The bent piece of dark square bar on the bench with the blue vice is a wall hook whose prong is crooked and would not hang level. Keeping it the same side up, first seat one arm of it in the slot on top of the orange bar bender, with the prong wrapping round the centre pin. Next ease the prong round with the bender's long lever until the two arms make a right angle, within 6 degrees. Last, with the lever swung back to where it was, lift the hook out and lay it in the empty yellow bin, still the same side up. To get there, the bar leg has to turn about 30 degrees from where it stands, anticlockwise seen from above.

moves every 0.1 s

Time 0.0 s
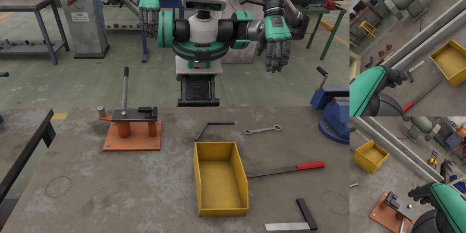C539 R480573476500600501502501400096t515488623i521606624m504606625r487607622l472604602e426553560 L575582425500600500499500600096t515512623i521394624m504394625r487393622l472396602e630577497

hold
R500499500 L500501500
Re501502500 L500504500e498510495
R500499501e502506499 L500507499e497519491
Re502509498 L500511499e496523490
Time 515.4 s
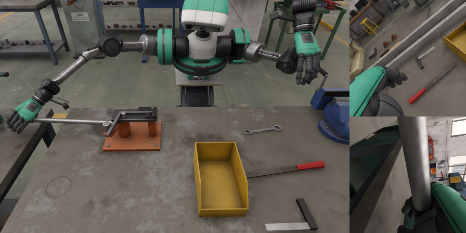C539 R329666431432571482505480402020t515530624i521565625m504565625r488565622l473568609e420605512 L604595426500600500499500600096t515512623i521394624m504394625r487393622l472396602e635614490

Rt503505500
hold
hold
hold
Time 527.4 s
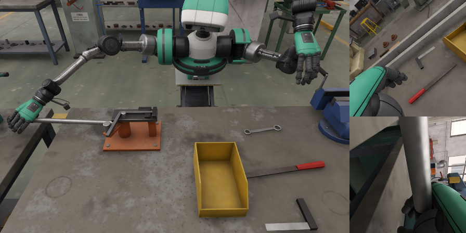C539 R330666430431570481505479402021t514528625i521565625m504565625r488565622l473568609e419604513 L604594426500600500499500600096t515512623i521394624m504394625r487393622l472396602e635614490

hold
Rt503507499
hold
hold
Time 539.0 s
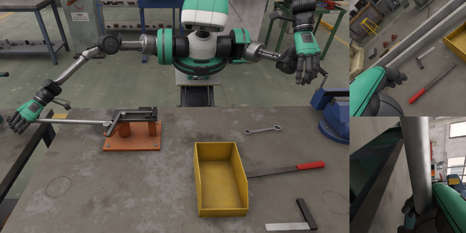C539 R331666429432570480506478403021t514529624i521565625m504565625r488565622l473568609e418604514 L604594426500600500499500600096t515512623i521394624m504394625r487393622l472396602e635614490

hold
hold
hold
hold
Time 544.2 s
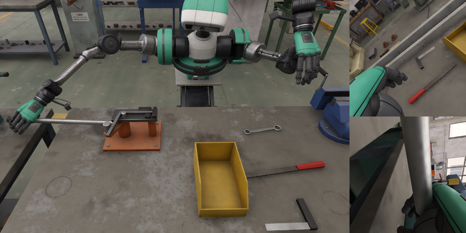C539 R332666429432570480507478403021t515529625i521565625m504565625r488565622l473568609e418604515 L604594426500600500499500600096t515512623i521394624m504394625r487393622l472396602e635614490

hold
hold
hold
hold
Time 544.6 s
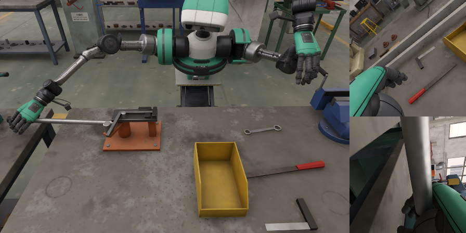C539 R332666429432570479507478403021t515529625i521565625m504565625r488565622l473568609e418604515 L604594426500600500499500600096t515512623i521394624m504394625r487393622l472396602e635614490

hold
hold
hold
hold
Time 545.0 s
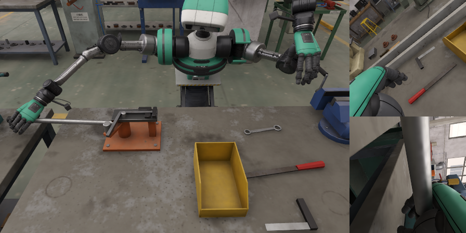C539 R332666429432570479507478403021t515529625i521565625m504565625r488565622l473568609e418604515 L604594426500600500499500600096t515512623i521394624m504394625r487393622l472396602e635614490

hold
hold
Rt503506499
hold
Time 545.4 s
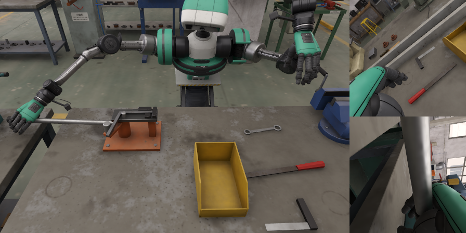C539 R332666429432570479507478403021t515529624i521565625m504565625r488565622l473568609e418604515 L604594426500600500499500600096t515512623i521394624m504394625r487393622l472396602e635614490

hold
hold
hold
hold
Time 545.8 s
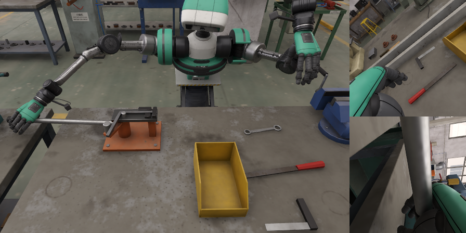C539 R332666429432570479507478403021t515529624i521565625m504565625r488565622l473568609e418604515 L604594426500600500499500600096t515512623i521394624m504394625r487393622l472396602e635614490

hold
Rt503505499
hold
hold
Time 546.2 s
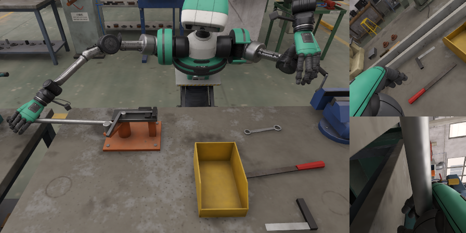C539 R332666429432570479507478403021t515529624i521565625m504565625r488565622l473568609e418604515 L604594426500600500499500600096t515512623i521394624m504394625r487393622l472396602e635614490

R507499486t502505500
hold
hold
hold
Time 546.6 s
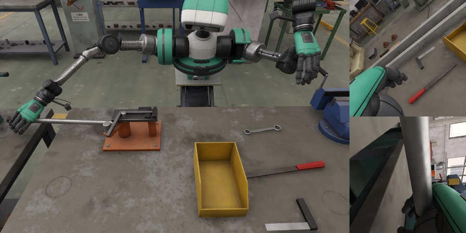C539 R332666429432570480506478403022t514528624i521565625m504565625r488565622l473568609e418604515 L604594426500600500499500600096t515512623i521394624m504394625r487393622l472396602e635614490

R506498486502504502500t503507500
hold
R506498486t503508500
hold
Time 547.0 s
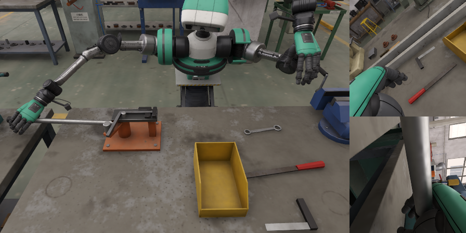C539 R332666429432570479507478403022t514528625i521565625m504565625r488565622l473568609e418604515 L604594426500600500499500600096t515512623i521394624m504394625r487393622l472396602e635614490

Rt503508499
Rt503508499
Rt503508499
hold
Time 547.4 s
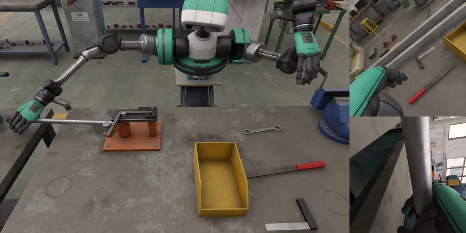C539 R332666429432570479507477403021t514529625i521565625m504565625r488565622l473568609e418604515 L604594426500600500499500600096t515512623i521394624m504394625r487393622l472396602e635614490

hold
hold
Rt503507499
R507499485
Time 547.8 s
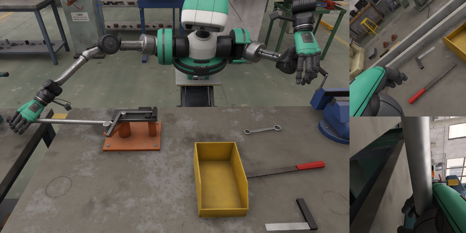C539 R332666429431570479507477403021t514529625i521565625m504565625r488565622l473568609e418605515 L604594426500600500499500600096t515512623i521394624m504394625r487393622l472396602e635614490

hold
hold
hold
hold
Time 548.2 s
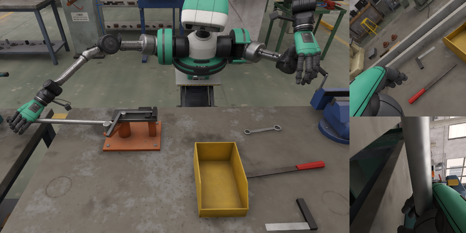C539 R332666429432570479507477403020t515530624i521565625m504565625r488565622l473568609e418605515 L604594426500600500499500600096t515512623i521394624m504394625r487393622l472396602e635614490

hold
Rt503506499
hold
hold
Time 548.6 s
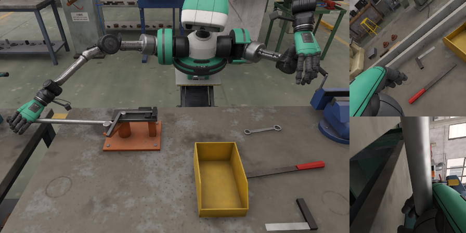C539 R332666429432570479507477403020t515530624i521565625m504565625r488565622l473568609e418604515 L604594426500600500499500600096t515512623i521394624m504394625r487393622l472396602e635614490

hold
Rt503505500
hold
hold
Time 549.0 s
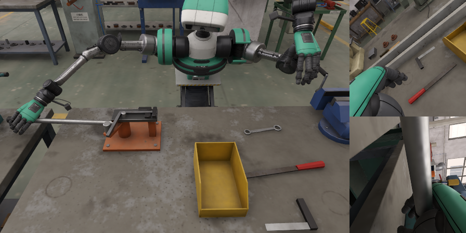C539 R332666429432570479507477403021t514529624i521565625m504565625r488565622l473568609e418604515 L604594426500600500499500600096t515512623i521394624m504394625r487393622l472396602e635614490

hold
hold
hold
hold
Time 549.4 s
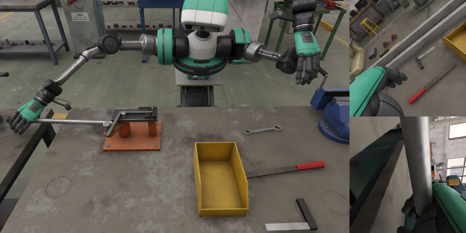C539 R332666429432570479507478403022t514528624i521565625m504565625r488565622l473568609e418604515 L604594426500600500499500600096t515512623i521394624m504394625r487393622l472396602e635614490

Rt503507499
hold
hold
hold
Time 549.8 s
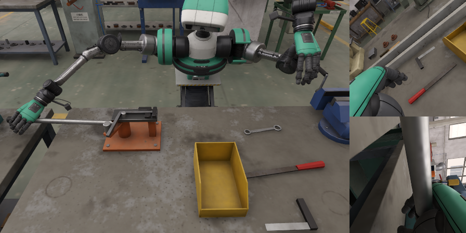C539 R332666429432570479507478403021t515529624i521565625m504565625r488565622l473568609e418604515 L604594426500600500499500600096t515512623i521394624m504394625r487393622l472396602e635614490

hold
hold
hold
hold
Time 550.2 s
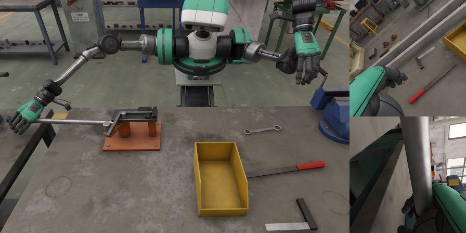C539 R332666429432570479507478403020t515529624i521565625m504565625r488565622l473568609e418604515 L604594426500600500499500600096t515512623i521394624m504394625r487393622l472396602e635614490

hold
hold
hold
hold
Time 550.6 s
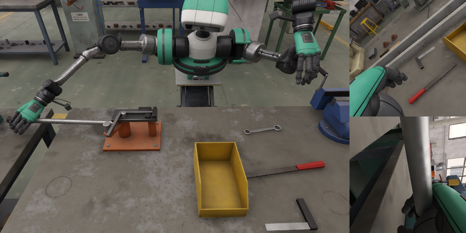C539 R332666429432570479507478403020t515529624i521565625m504565625r488565622l473568609e418604515 L604594426500600500499500600096t515512623i521394624m504394625r487393622l472396602e635614490

Rt502505500
hold
hold
hold
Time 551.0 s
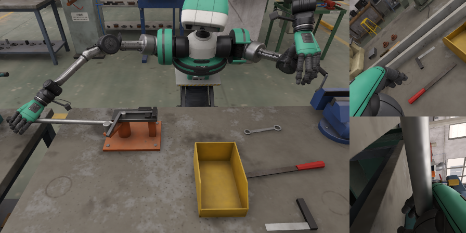C539 R332666429432570479507478403022t514528625i521565625m504565625r488565622l473568609e418604515 L604594426500600500499500600096t515512623i521394624m504394625r487393622l472396602e635614490

hold
hold
R507498485t503507499
hold
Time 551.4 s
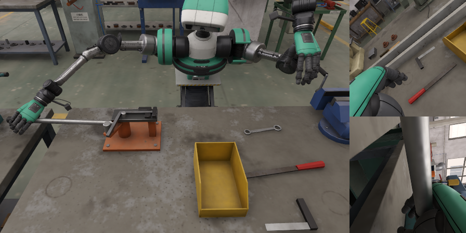C539 R332666429432570479507478403022t514528625i521565625m504565625r488565622l473568609e418604515 L604594426500600500499500600096t515512623i521394624m504394625r487393622l472396602e635614490

hold
hold
Rt503507500
hold
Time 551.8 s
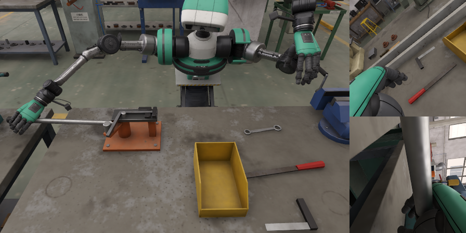C539 R332666429432570479507477403021t514529624i521565625m504565625r488565622l473568609e418604515 L604594426500600500499500600096t515512623i521394624m504394625r487393622l472396602e635614490

hold
hold
hold
hold
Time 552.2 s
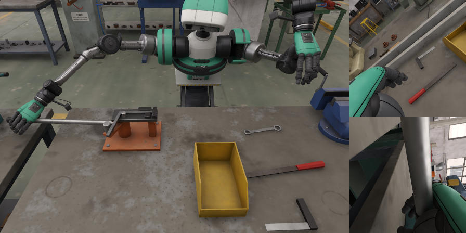C539 R332666429432570479507477403021t514528625i521565625m504565625r488565622l473568609e418604515 L604594426500600500499500600096t515512623i521394624m504394625r487393622l472396602e635614490

hold
Rt503508499
hold
hold
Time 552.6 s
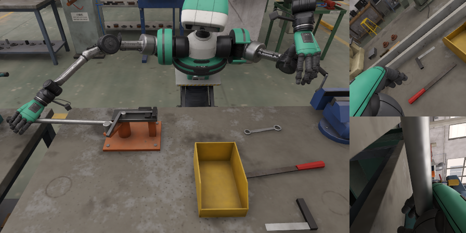C539 R332666429432570479507477403021t514529625i521565625m504565625r488565622l473568609e418604515 L604594426500600500499500600096t515512623i521394624m504394625r487393622l472396602e635614490

hold
hold
hold
hold
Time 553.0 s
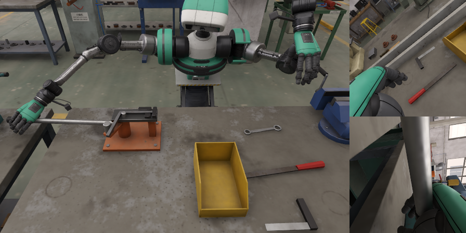C539 R332666429432570479507477403021t514529625i521565625m504565625r488565622l473568609e418604515 L604594426500600500499500600096t515512623i521394624m504394625r487393622l472396602e635614490

hold
Rt503507499
hold
hold
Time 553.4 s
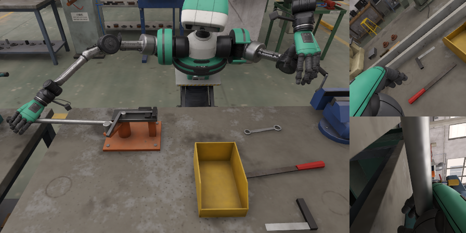C539 R332666429432570479507477403020t514530624i521565625m504565625r488565622l473568609e418604515 L604594426500600500499500600096t515512623i521394624m504394625r487393622l472396602e635614490

Rt503506499
hold
hold
Rt503505499
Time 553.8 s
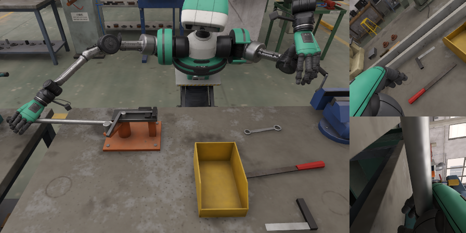C539 R332666429432570479507477403020t514530624i521565625m504565625r488565622l473568609e418604515 L604594426500600500499500600096t515512623i521394624m504394625r487393622l472396602e635614490

hold
hold
Rt503505500
R507499486
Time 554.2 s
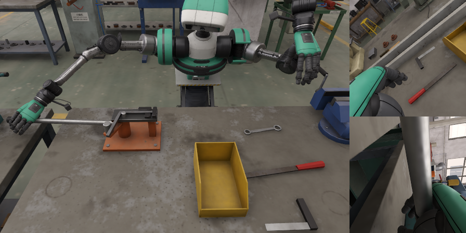C539 R332666429432570479507478403021t514529624i521565625m504565625r488565622l473568609e418604515 L604594426500600500499500600096t515512623i521394624m504394625r487393622l472396602e635614490

hold
hold
Rt503507500
R506498486
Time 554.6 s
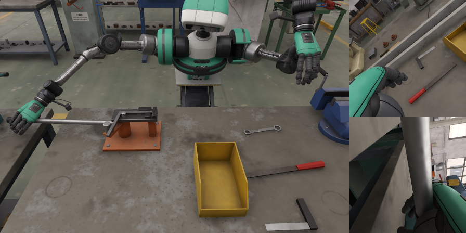C539 R333666429432570479507478403022t514528624i521565625m504565625r488565622l473568609e418604515 L604594426500600500499500600096t515512623i521394624m504394625r487393622l472396602e635614490

hold
R506498486t503508499
hold
Rt503509499
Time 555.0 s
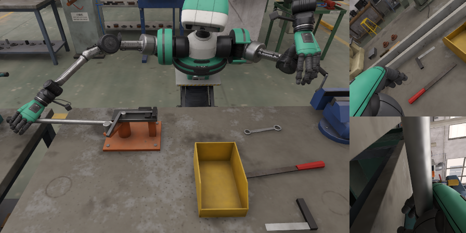C539 R333666429432570479507477403022t514528625i521565625m504565625r488565622l473568609e418604516 L604594426500600500499500600096t515512623i521394624m504394625r487393622l472396602e635614490

hold
R507499485
hold
hold
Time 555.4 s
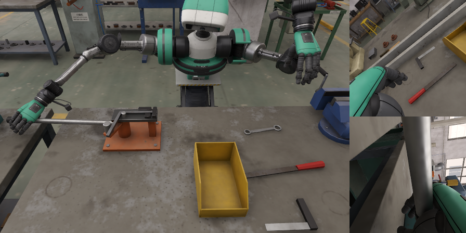C539 R333666429431569478507477403021t514529624i521565625m504565625r488565622l473568609e418605516 L604594426500600500499500600096t515512623i521394624m504394625r487393622l472396602e635614490

hold
hold
hold
hold
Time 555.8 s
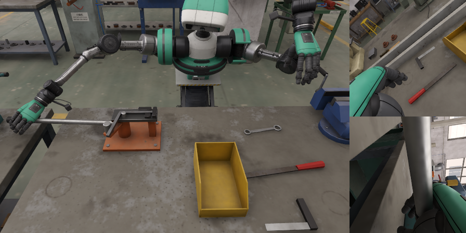C539 R333666428431569478508477403021t514528624i521565625m504565625r488565622l473568609e417605516 L604594426500600500499500600096t515512623i521394624m504394625r487393622l472396602e635614490

hold
Rt503509499
hold
hold
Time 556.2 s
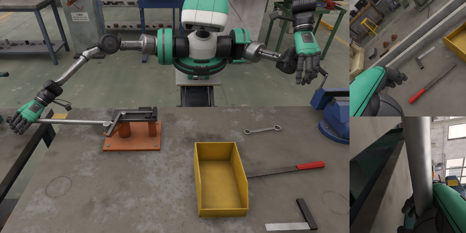C539 R333666428431569478508477403021t515529624i521565625m504565625r488565622l473568609e417605516 L604594426500600500499500600096t515512623i521394624m504394625r487393622l472396602e635614490

hold
hold
hold
hold
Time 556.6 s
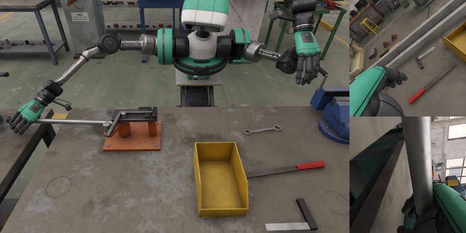C539 R333666428431569478508477403021t515529624i521565625m504565625r488565622l473568609e417605516 L604594426500600500499500600096t515512623i521394624m504394625r487393622l472396602e635614490

Rt503508499
hold
hold
hold
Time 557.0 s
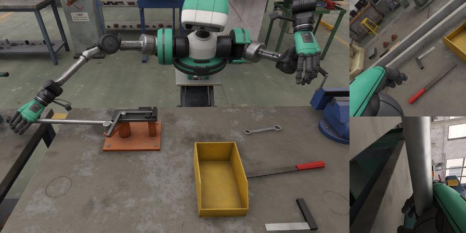C539 R333666428431569478507477403020t515529624i521565625m504565625r488565622l473568609e418605516 L604594426500600500499500600096t515512623i521394624m504394625r487393622l472396602e635614490

hold
hold
hold
Rt503507499
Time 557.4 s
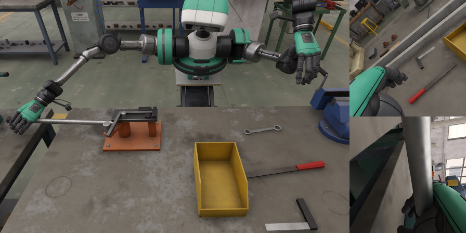C539 R333666428431569478507477403020t515529624i521565625m504565625r488565622l473568609e418605516 L604594426500600500499500600096t515512623i521394624m504394625r487393622l472396602e635614490

hold
R508499485502505501500
hold
hold
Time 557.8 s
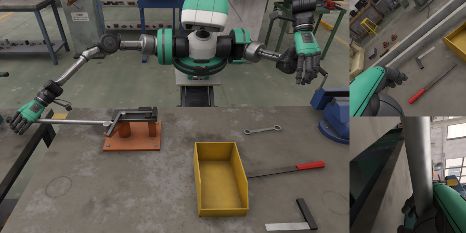C539 R333666428432570478507476403020t515530624i521565625m504565625r488565622l473568609e417605517 L604594426500600500499500600096t515512623i521394624m504394625r487393622l472396602e635614490

hold
hold
Rt503506500
R505498486
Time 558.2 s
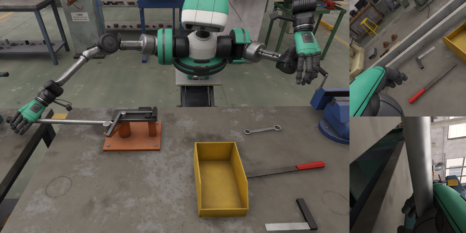C539 R333666428432570478507477403021t515529624i521565625m504565625r488565622l473568609e417605517 L604594426500600500499500600096t515512623i521394624m504394625r487393622l472396602e635614490

hold
hold
hold
Rt503509499
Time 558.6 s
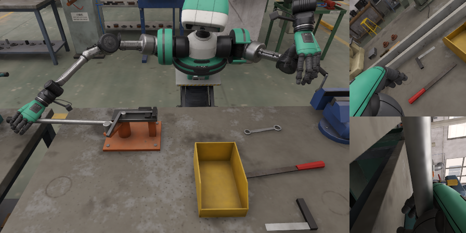C539 R333666428431569478507477403023t515527625i521565625m504565625r488565622l473568609e417605517 L604594426500600500499500600096t515512623i521394624m504394625r487393622l472396602e635614490

hold
R505498486503504501500
hold
Rt502510499
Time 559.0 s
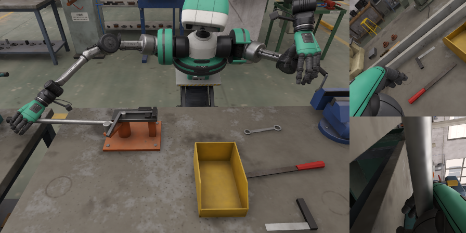C539 R333666428431569478508477403022t515527625i521565625m504565625r488565622l473568609e417605517 L604594426500600500499500600096t515512623i521394624m504394625r487393622l472396602e635614490

hold
hold
R506499487
hold
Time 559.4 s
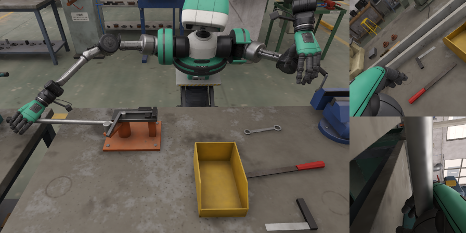C539 R333665428430568478508476403022t517527625i521565625m504565625r488565622l473568609e416606518 L605594426500600500499500600096t515512623i521394624m504394625r487393622l472396602e635614490

Rt500511498
hold
Rt499511498
Rt498510498
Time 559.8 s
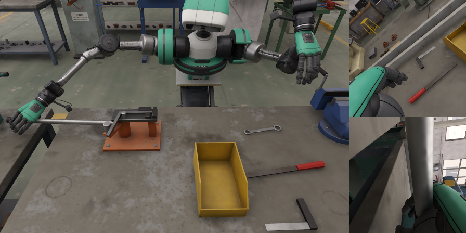C539 R333665428429567478508476403021t518529624i521565625m504565625r488565622l473568609e415607519 L605594426500600500499500600096t515512623i521394624m504394625r487393622l472396602e635614490

R508501486t497510498
hold
Rt497508499
Rt496508499
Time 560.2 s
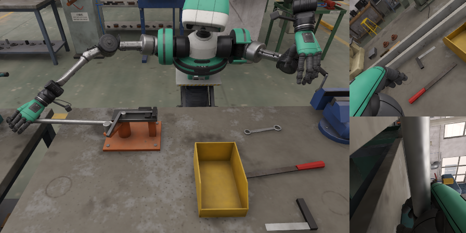C539 R332664428429567478506475403019t517530624i521565625m504565625r488565622l473568609e415608519 L605594426500600500499500600096t515512623i521394624m504394625r487393622l472396602e635614490

hold
Rt497508499
hold
hold
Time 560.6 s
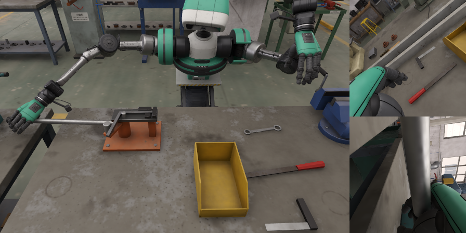C539 R332664428429567478506474403021t515529624i521565625m504565625r488565622l473568609e415608519 L605594426500600500499500600096t515512623i521394624m504394625r487393622l472396602e635614490

hold
hold
hold
hold
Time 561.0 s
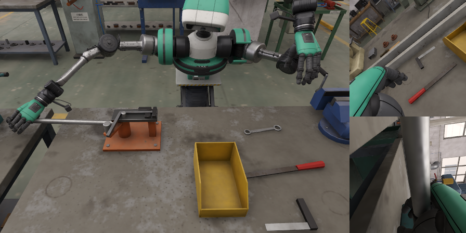C539 R332664428429567478506474404021t515529624i521565625m504565625r488565622l473568609e415608519 L605595426500600500499500600096t515512623i521394624m504394625r487393622l472396602e635614490

hold
hold
hold
hold
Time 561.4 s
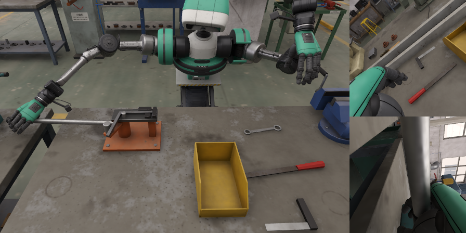C539 R332664428429567477506474404021t515529624i521565625m504565625r488565622l473568609e415608519 L605595426500600500499500600096t515512623i521394624m504394625r487393622l472396602e635614490

hold
Rt499508499
hold
hold
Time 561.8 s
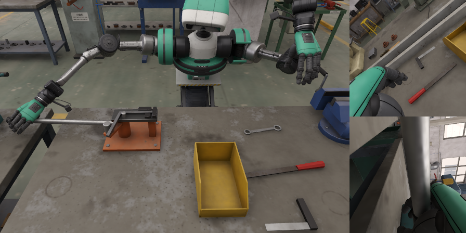C539 R332664428429567477507474404021t515529625i521565625m504565625r488565622l473568609e415608519 L605595426500600500499500600096t515512623i521394624m504394625r487393622l472396602e635614490

hold
hold
hold
Rt499509499
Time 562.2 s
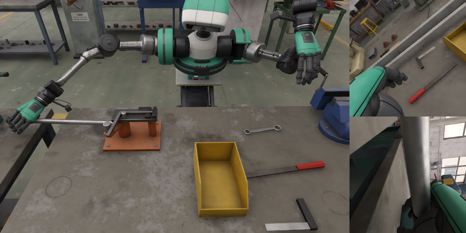C539 R332664428429567477507474404021t515528625i521565625m504565625r488565622l473568609e415608519 L605595426500600500499500600096t515512623i521394624m504394625r487393622l472396602e635614490

hold
R511504486
hold
hold
